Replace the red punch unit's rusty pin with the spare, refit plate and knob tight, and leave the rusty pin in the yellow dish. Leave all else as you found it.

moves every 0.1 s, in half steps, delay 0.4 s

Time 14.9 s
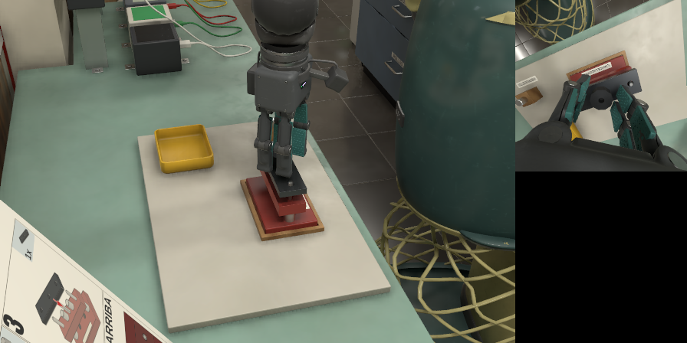C536 R509625441500600501441501419046e535515545

R500498500500610500500e592480444
R500498500499592502500
R500500500501550503500
R500500500500514500500
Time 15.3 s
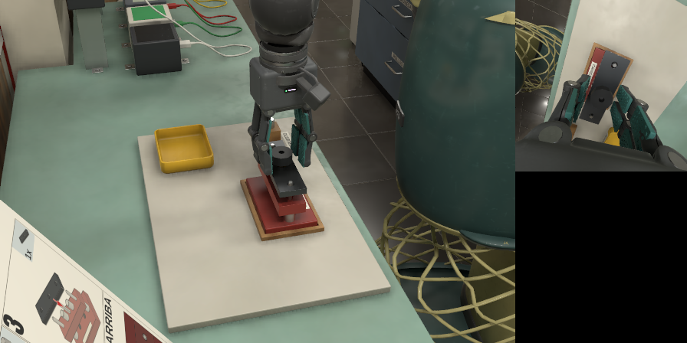C536 R509625440500600500401500488046e553508535

hold
hold
R503500499502500501460
R500500500502500501460
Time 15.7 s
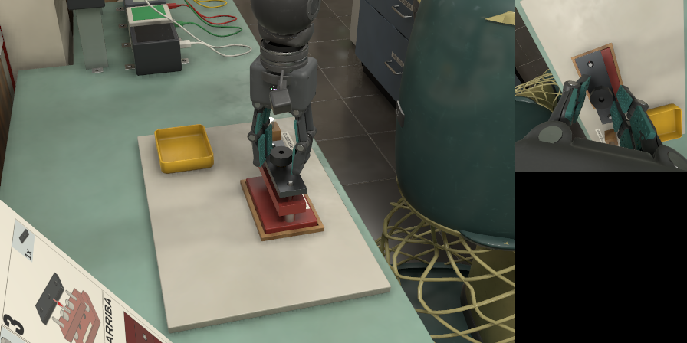C536 R509625440500600500408500540046e564507528

R500500500500498500460
R500500500500498500490
R500500500500484500490e480502515
R500500500500442500490
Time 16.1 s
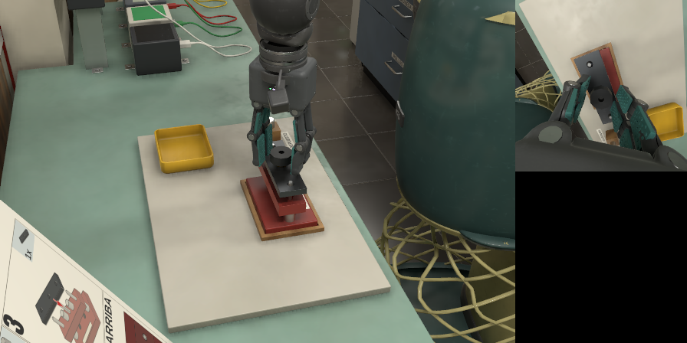C536 R509625441500600500408500540034e565507528

R500500500498406499500e418514552
R500500500499392497500
R500500500499390497500e403528557
R500500500499390497500e400536557
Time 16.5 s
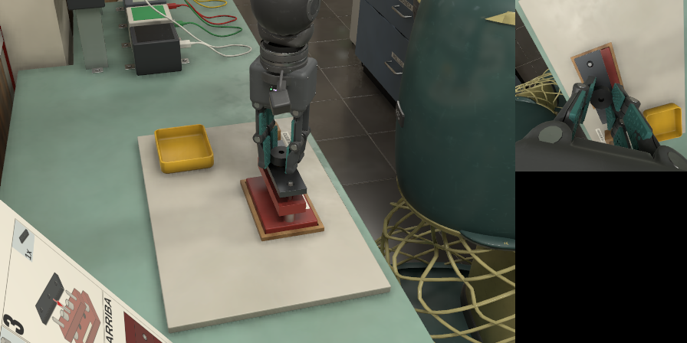C536 R509625441500600500405500530029e560507531

R500500500499392497500
R502500501499392497500e405548546
R503500499501392496500
R502500501501390496500e411558538
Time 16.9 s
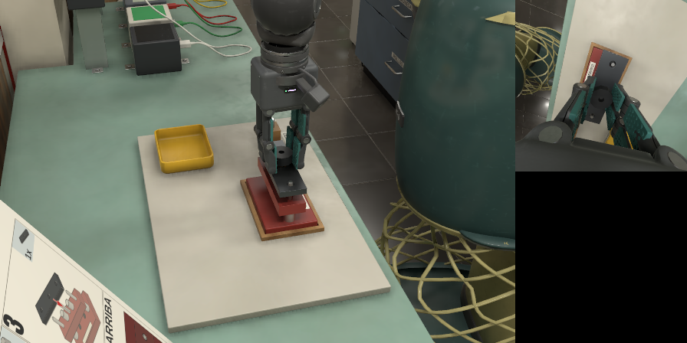C536 R509625441499600500412499453029e541512543

R503500499501392496500
R502500501501392496500e419566526
R503500499502392497500e421568523
R502500501502392497500
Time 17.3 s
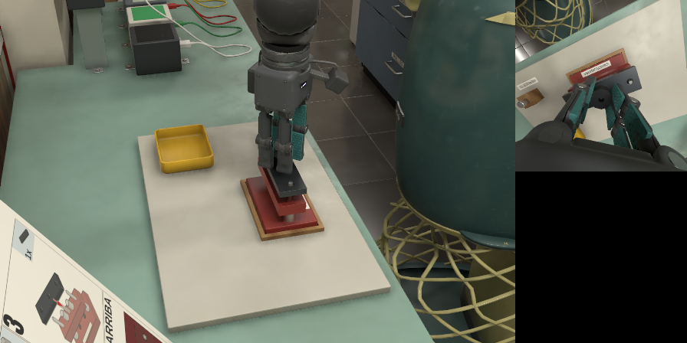C536 R509625441499600500474500404029e523522552

R503500499502390497500e437568515
R503500499501390498500
R502500501499392497500e445568509
R502500501499392497500e447570507
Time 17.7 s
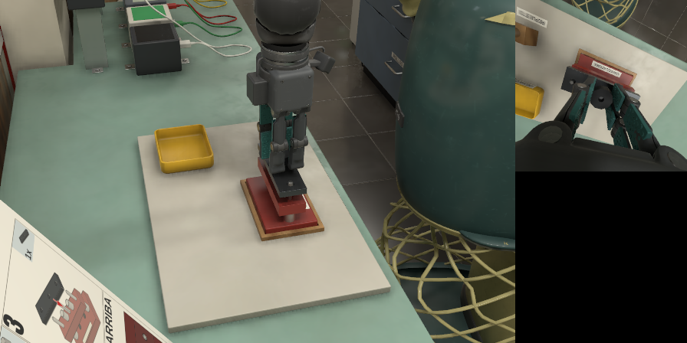C536 R509625441499600500552500414029e507535557

R502500501501392498500e452566503
R502500501501392498500
R502500501501390498500e462564498
R502500501501392498500
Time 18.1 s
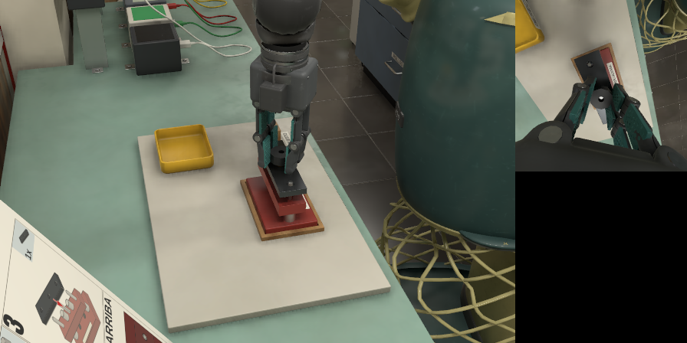C536 R508625441499600500598501479029e496549559

R500500500502392497500e468562493
R500500500502392497500e470562491
R500500500502392497500e472558491
R500500500501390498500e476556493
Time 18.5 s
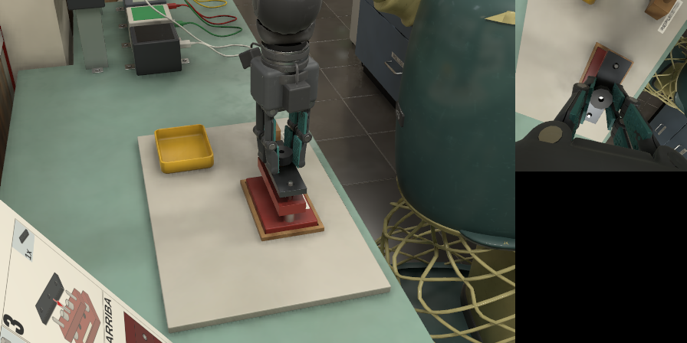C536 R508625441499600500582501557028e488562560

R500500500501390498500e480552491
R500500500501390498500e481552492
R500500500501392498500e484550489
R500500500501390498500e486548485
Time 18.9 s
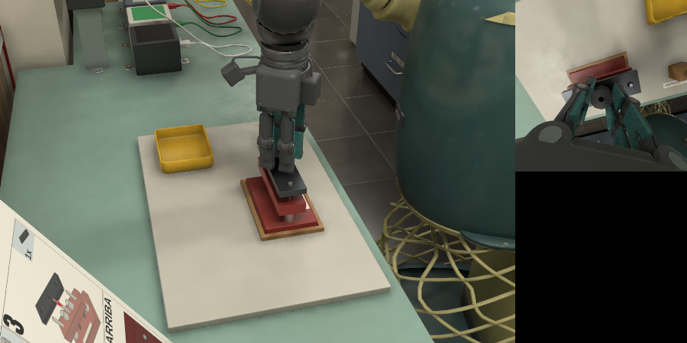C536 R508625441499600500516501599028e482574558

R500500500501392498500e487546486
R500500500503394499500e490542483
R500500500503394499500e490540486
R500500500501396498500e493536485
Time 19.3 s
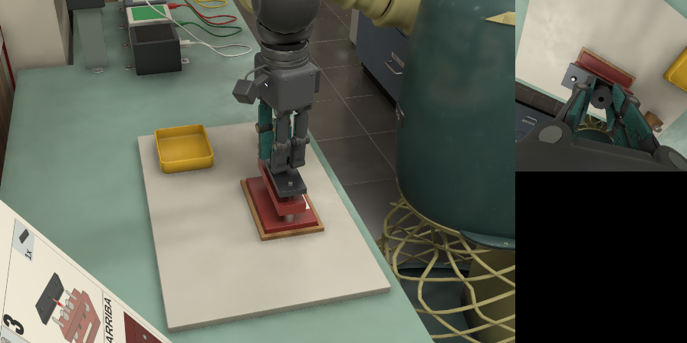C536 R508625441499600499439500579028e478585556

R500500500501408498500e495532487
R500500500500444500500
hold
hold
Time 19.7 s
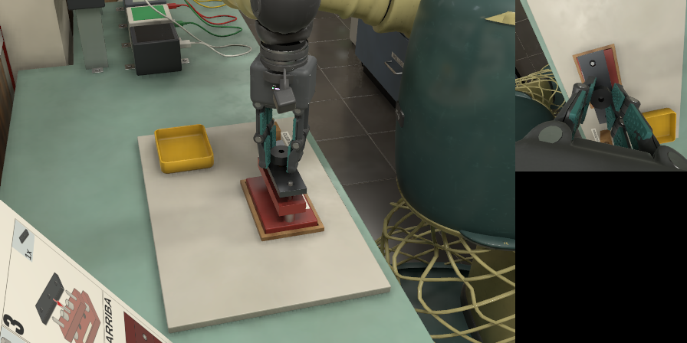C536 R508625441500600500401500512028e476594554

R500500500500500500517
hold
hold
hold
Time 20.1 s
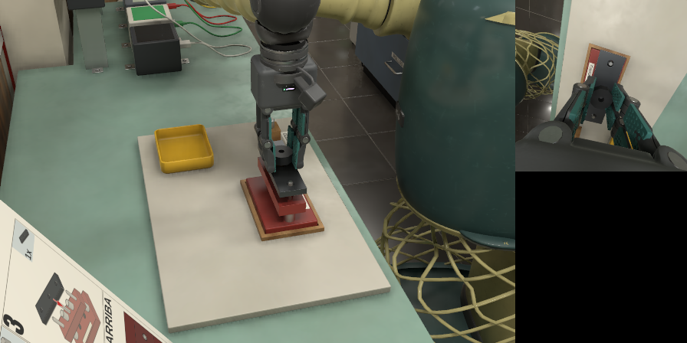C536 R508625441500600500402500478028e476597553

hold
R501500498500526500500e502492501
R501500498500568500500e505476503
R502498501502596501500e507466507
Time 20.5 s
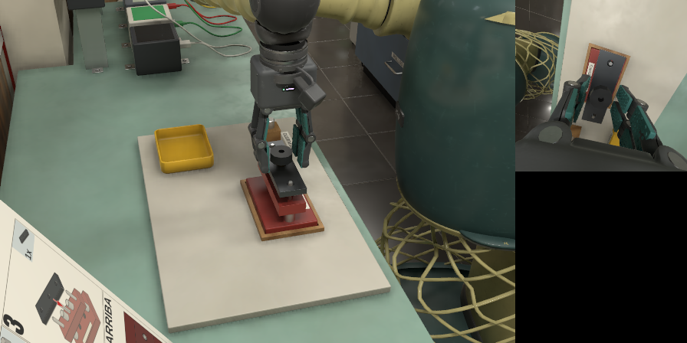C536 R508625441500600500402500478046e476597553

R502498501502602501500
R500500500500604500500e509462511
R500498500500606500500
R500500500500608500500e512458511
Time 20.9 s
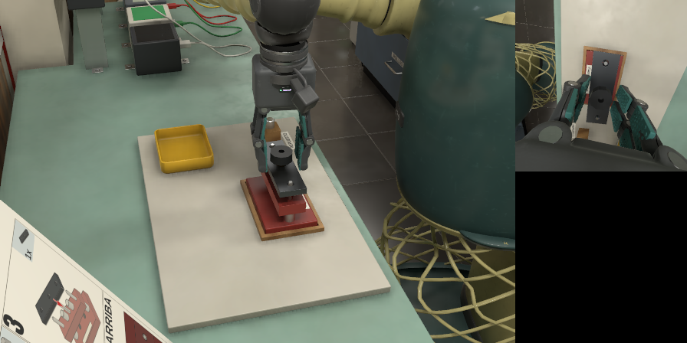C536 R508625441500600500401500511046e477592554

R500498500499608502500e513458509
R500500500499608502500e515456510
R500500500500608500500e518450510
R502498501500608500500e520450509
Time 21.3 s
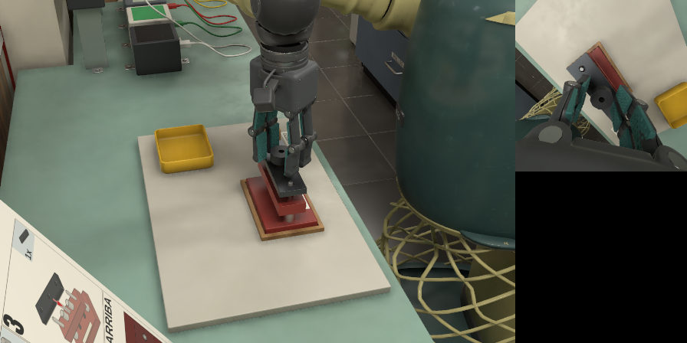C536 R508625441500600500437500578046e479583556

R500498500500610500500e523448509
R500500500500610500500e524446507
R500498500500608500500e525446505
R500500500500608500500e529444503
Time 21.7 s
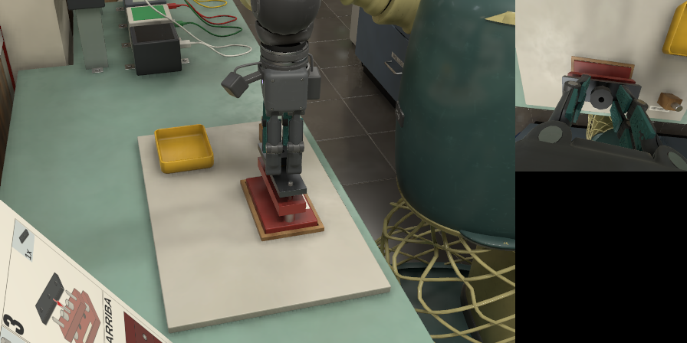C536 R509625441500600500513500599046e483572558

R500500500500610500500e535440502
R500498500502610501500e536440501
R500498500502610501500e540440498
R500500500499608502500e543438498
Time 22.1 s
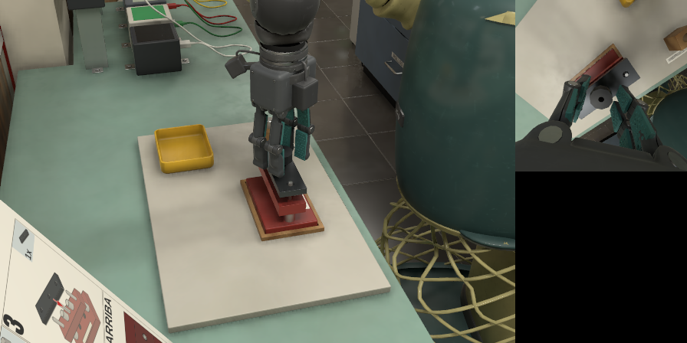C536 R509625441500600500581500559046e489561559

R502498501499608502500e547438496
R502498501500608500500e550438491
R500500500500608500500e552440488
R498498499502608501500
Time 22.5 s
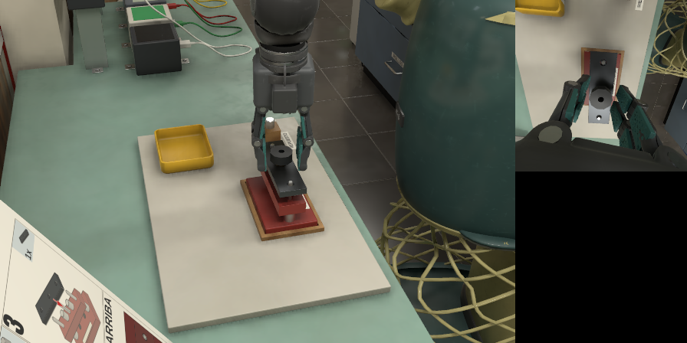C536 R508625441500600500598500480046e497547559

R500498500502608501500e562440480
R503498499500608500500
R500500500500608500500e569444477
R500498500501610503500e575446472
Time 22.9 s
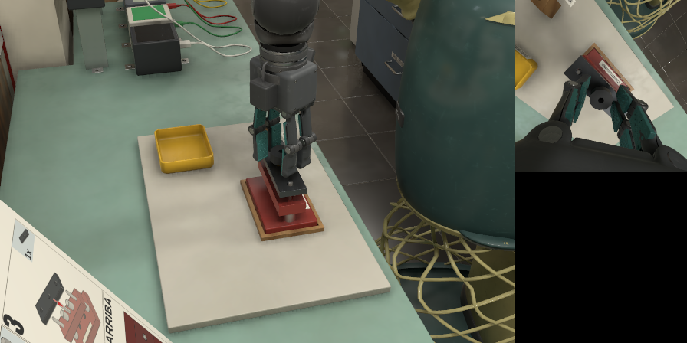C536 R509625441500600500553500415046e509534556

R500500500501610503500
R500498500500608500500e583450465
R500498500500608500500e581456461
R500500500502610501500
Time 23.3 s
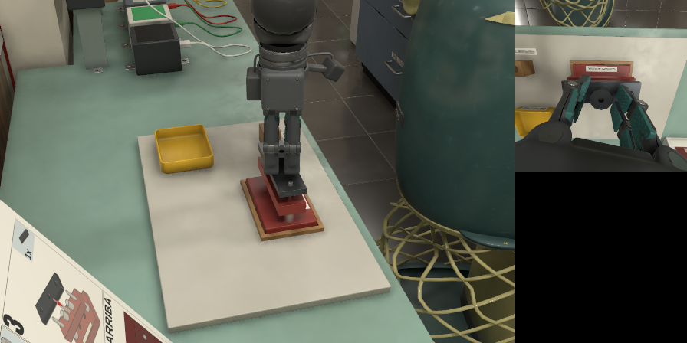C536 R509625441500600500476500403046e524522551

R502500501502608501500e589466452
R500498500501606503500
R497498501499608502500e590478448
R500500500500588500500
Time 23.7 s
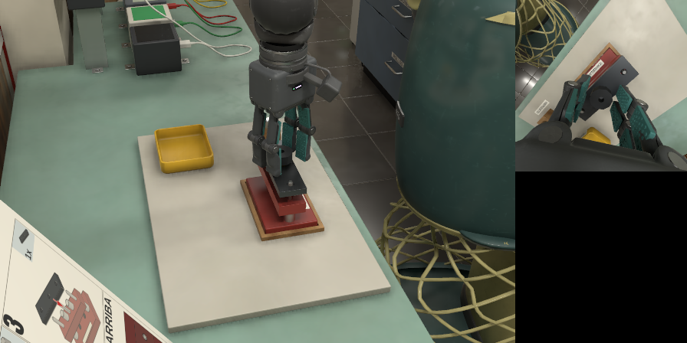C536 R509625441500600500412500452046e543512541

R500500500500546500500
hold
hold
hold
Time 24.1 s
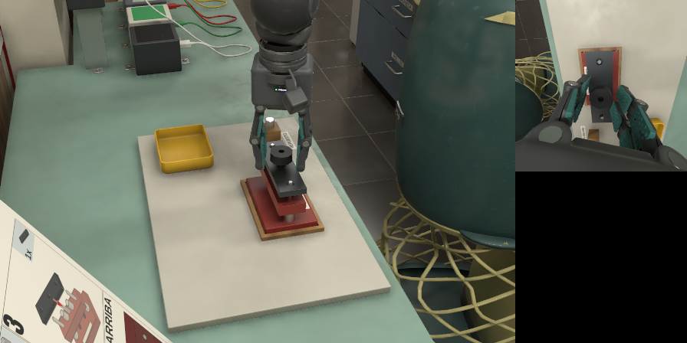C536 R509625441500600500404500528046e561507531

R501500498500500500460
R500500500500500500460
R500500500500500500460
R500500500500500500490
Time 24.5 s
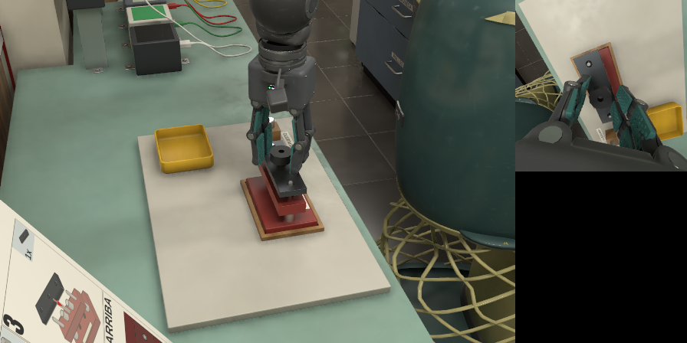C536 R509625441500600500408500540046e562507530

R500500500500478500490
R500500500500436500490
R502500501500404500490e420516552
R500500500500392500500
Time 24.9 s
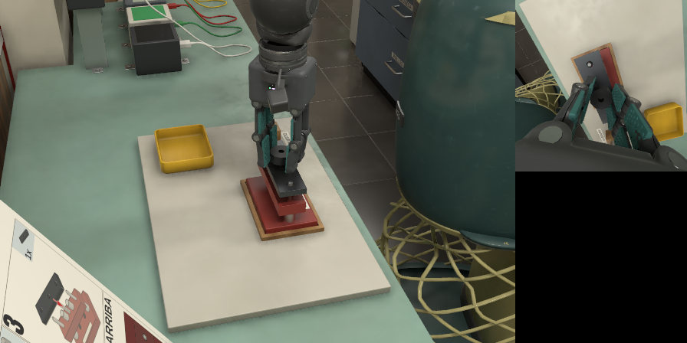C536 R509625441500600500408500540030e562507530

R500500500498390499500e406530555
R502500501498390499500e403536552
R502500501499392497500
R502500501499392497500e409548544
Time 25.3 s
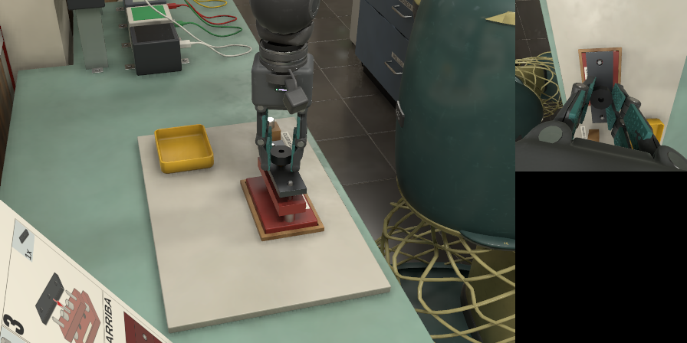C536 R509625441500600500401500490030e549510538

R502500501499390497500
R500500500499390497500e411560538
R502500501499390497500
R500500500501392496500e420566528
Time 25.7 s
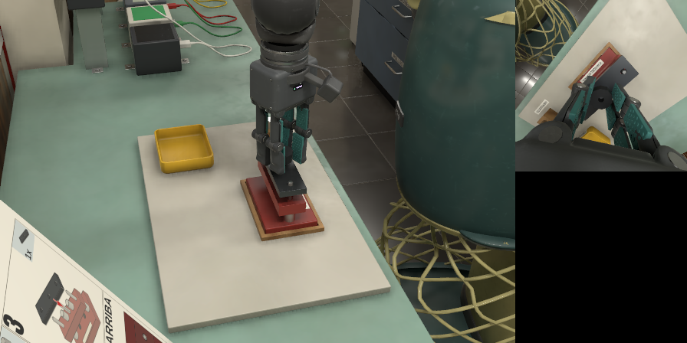C536 R509624441499600500439500421030e530518548

R500500500501390498500e426568522
R500500500499392497500
R500500500501390498500e437568515
R500500500501390498500
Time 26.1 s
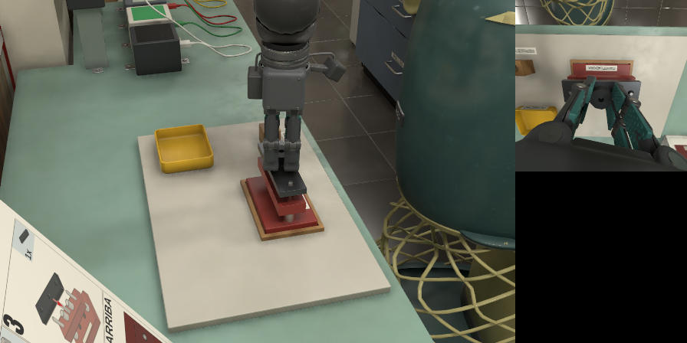C536 R509624441499600500516500401030e513530555

R500500500499392497500e447568507
R500500500501392498500e451568505
R500500500499392497500
R500500500499390497500e460564502
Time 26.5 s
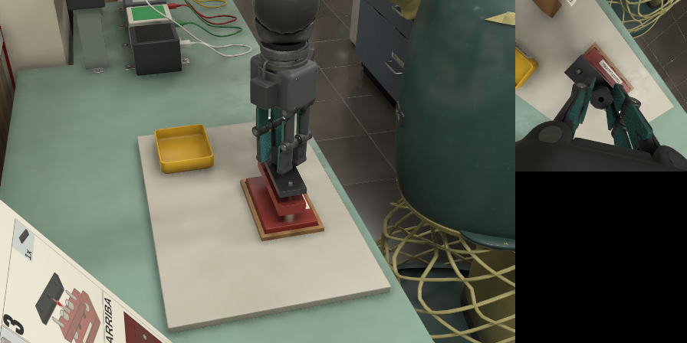C536 R509624441499600500583501444030e500544559

R500500500499392497500e461564500
R500500500499392497500e465564498
R500500500499390497500e469560496
R500500500499392497500e472560495
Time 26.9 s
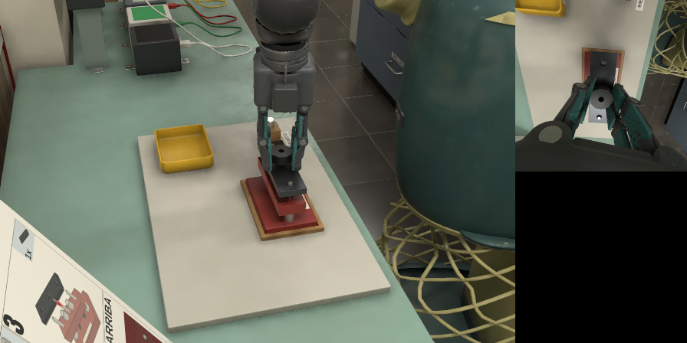C536 R508624441499600500598501521030e491557559

R500500500501392498500e474558492
R500500500501392498500e477556491
R500500500501390498500e480552491
R500500500501392498500e482552488
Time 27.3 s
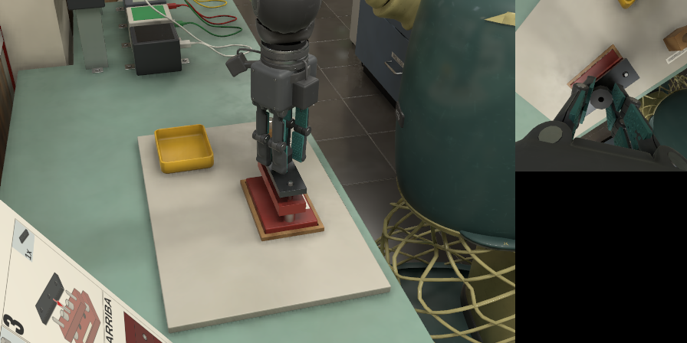C536 R508624441499600500552501586030e484570559

R500500500501392498500
R500500500501392498500e487544486
R500500500501392498500e487546486
R500500500501392498500e490544483
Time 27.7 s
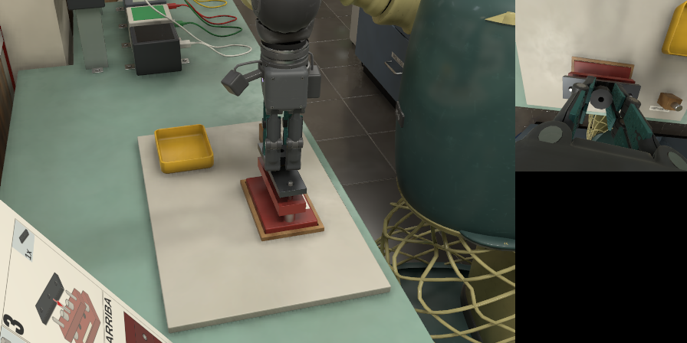C536 R508624441499600499473500596030e480581557

R500500500501396498500e491540489
R500500500500398500500e493538485
R500500500500410500500
R500500500500446500500e497518493
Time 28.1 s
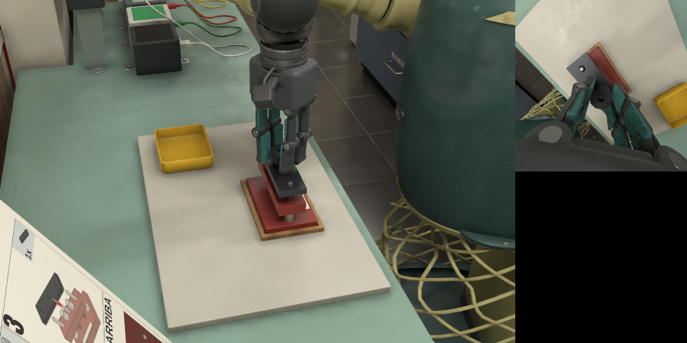C536 R508624441500600500412500547030e477591555

hold
hold
R500500500500500500516
hold
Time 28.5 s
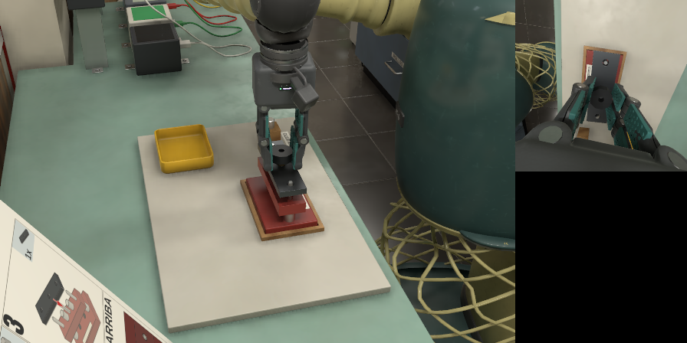C536 R508624441500600500402500481030e476597553

hold
hold
hold
R502500501502530501500
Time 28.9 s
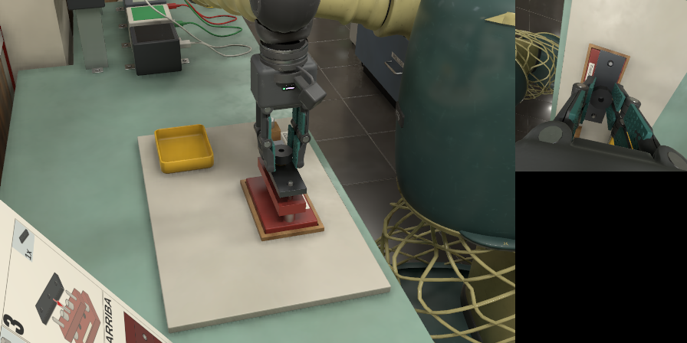C536 R508624441500600500402500478038e476597553

R502500501502574501500e505472506
R501498498500600500500e506468509
R500500500500606500500e508464510
R500500500500606500500e509460511
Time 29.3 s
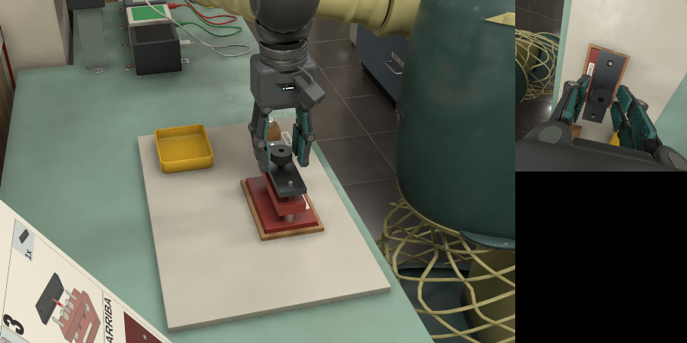C536 R508625441500600500401500486046e476596553

R500498500499604502500e511458512
R500498500500604500500e512458511
R500498500500606500500e513456509
R500500500500606500500e516454509
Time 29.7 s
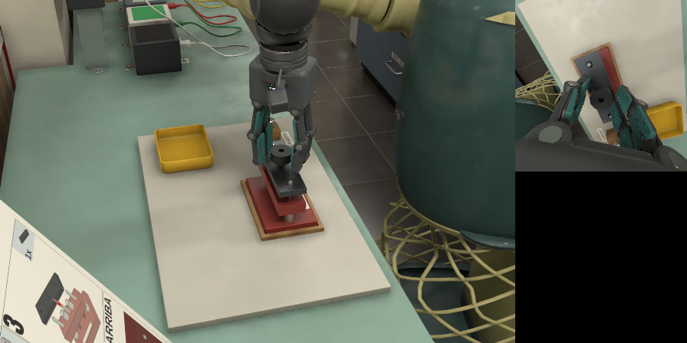C536 R508625441500600500419500559046e478588555

R503500499499604502500e518452510
R502498501500604500500e519452508
R500498500500604500500e520450506
R498500499500604500500e523450506
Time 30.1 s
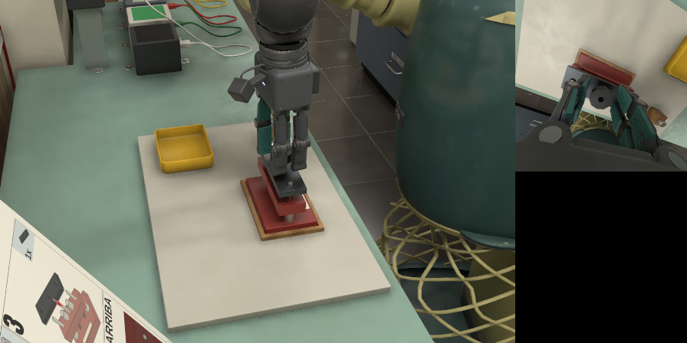C536 R508625441500600500484500599046e481578557

R500500500500606500500e525448505
R500498500500606500500e528446505
R500498500502606501500e530444502
R500500500502606501500
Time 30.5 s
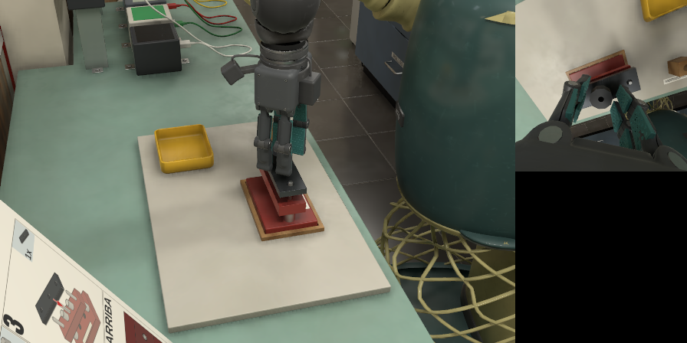C536 R509625441500600500558500582046e485568559

R500500500499604502500e536442501
R502498501499604502500
R502498501500604500500e541442497
R500498500500604500500e543444493
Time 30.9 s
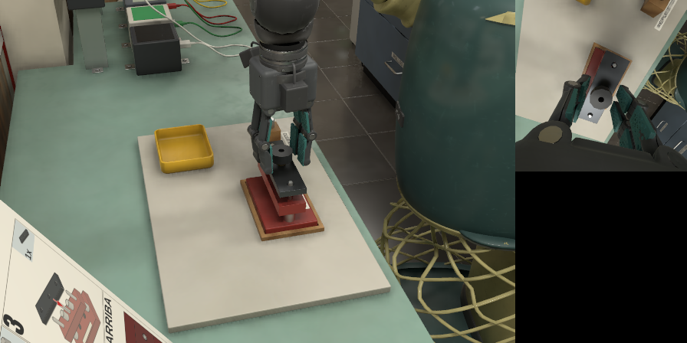C536 R508625441500600501599500516046e492555559

R500500500500606500500e550442491
R500498500500606500500e555440487
R500498500500606500500e557442484
R500498500502604501500e561442482
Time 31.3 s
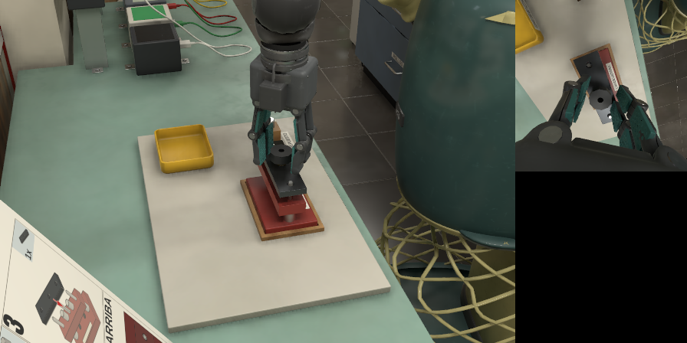C536 R509624441500600500582500442046e501543558

R500500500502604501500
R501498498499604502500e569444474
R500498500499606502500
R499500502500604500500e575452469
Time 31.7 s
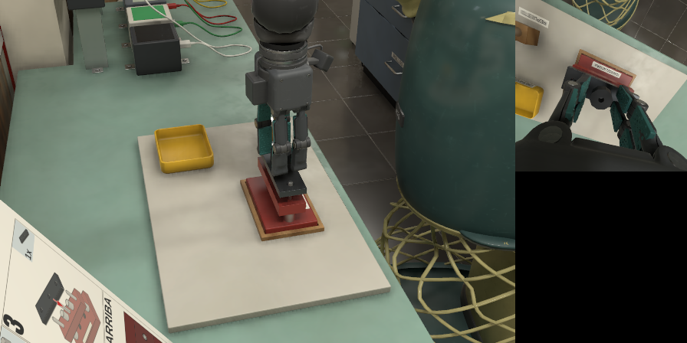C536 R509624441500600500516500401046e513530555

R500498500500604500500e575458465
R500500500502606501500e581460461
R500498500502604501500
R503500499500574500500
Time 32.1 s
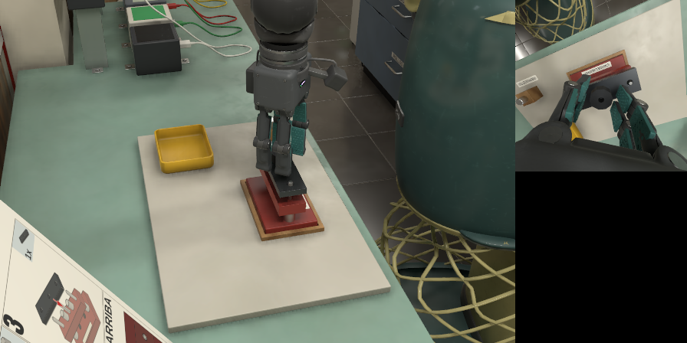C536 R509624441500600500442500419046e529518549

R500498500499532502500
hold
hold
R501500498500498500460
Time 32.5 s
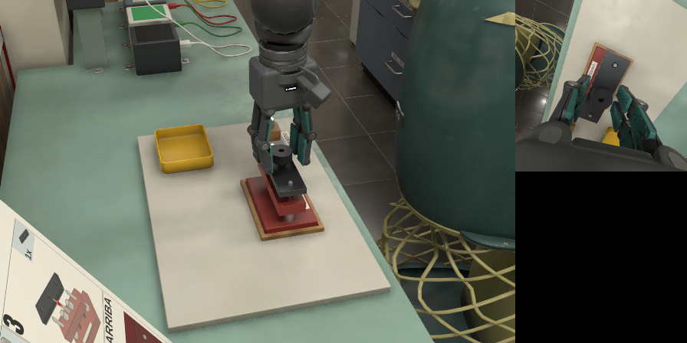C536 R509624440500600500403500475046e546511540

R501500498500500500460
R500500500500500500460e493502503
R502500501500500500490
R500500500500498500490
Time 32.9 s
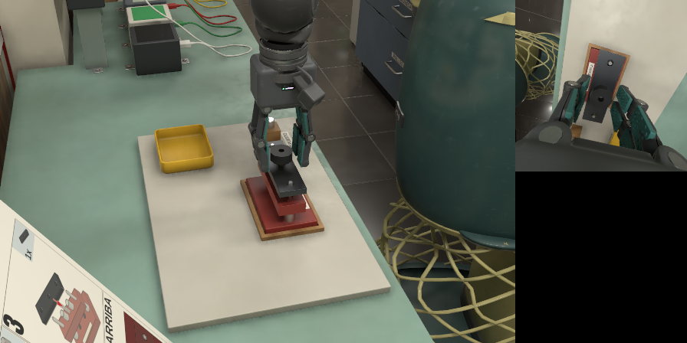C536 R509624441500600500402500478044e547510540

R500500500500468500490
R500500500500424500500e436526533
R500500500501396498500
R500498500499390497500e411546545
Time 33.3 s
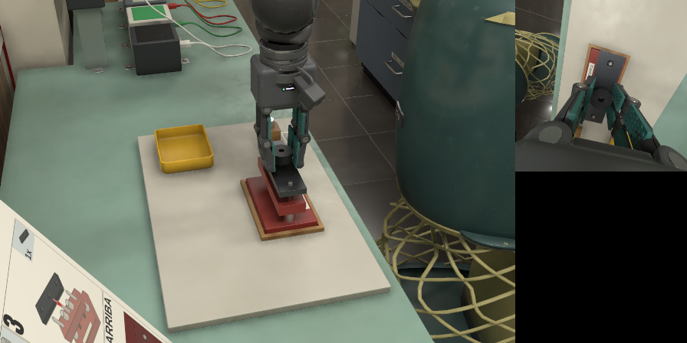C536 R509624441500600500403500478030e546511540

R502498501499390497500e410552542
R502498501499392497500e413556537
R502498501499390497500
R502498501499390497500e420564528
